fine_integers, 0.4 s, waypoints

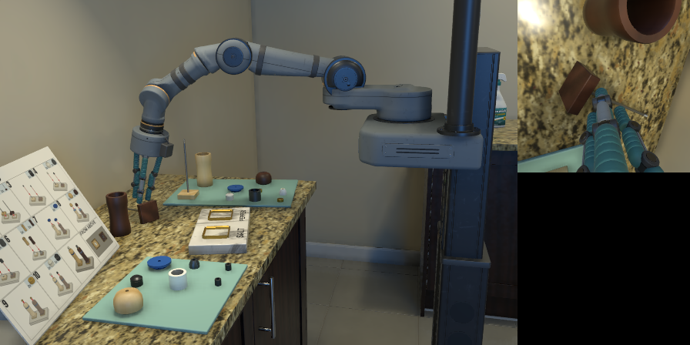R 775 119 69, 26 1 -96, 62 76 18, 26. Base. Camera 35 1336 512, 29 -92 -27, -96 -29 -4
77526,11937,6901,9980,27151,1487,2648,0,0,0

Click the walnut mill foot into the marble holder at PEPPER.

77592,12135,6282,7352,27986,1300,2651,5,13,-1
